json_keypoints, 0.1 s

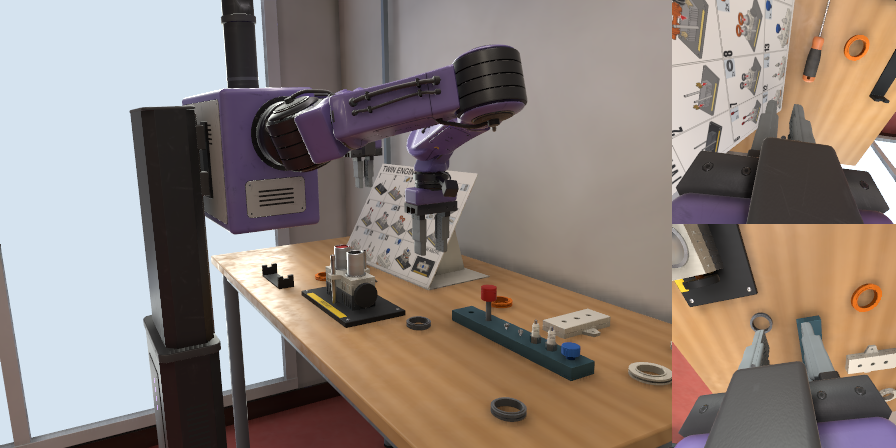R 369 -166 146, 0 1 -100, 100 -2 0, 41. L 452 260 230, 0 0 -100, -100 4 0, 18. Base. Camera -275 -1070 416, 42 89 -19, 90 -44 -4
{"right": {"points": [369.3, -167.1, 266.0, 338.8, -165.6, 146.0, 399.8, -166.5, 146.0]}, "left": {"points": [451.2, 260.0, 350.5, 432.9, 260.6, 230.4, 470.6, 259.2, 230.6]}, "base": [0.0, 0.0, 0.000]}

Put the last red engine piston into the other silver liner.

{"right": {"points": [411.7, -233.7, 260.4, 381.5, -233.2, 140.3, 442.5, -234.2, 140.4]}, "left": {"points": [451.5, 259.6, 350.4, 433.1, 260.4, 230.3, 470.8, 259.0, 230.5]}, "base": [0.2, 0.0, 0.000]}
